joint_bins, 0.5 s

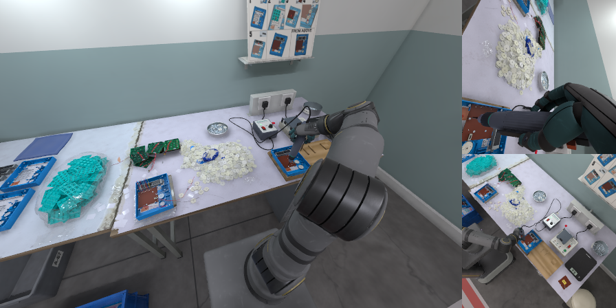R joints 79 2 23 99 46 72 -127, 382 -257 186, 36 -28 -89, 64 77 2, 32, tips 13 14 105, 20 58 105, 6 58 105. Torso joints 339. Base. Head -17 45. Camera 17 134 573, 68 -21 -71, -29 -96 0

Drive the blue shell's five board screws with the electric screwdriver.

128 128 128 128 128 128 128 52 128 128 128 128 128 128 128 128 128 128 128 128 128 128 128
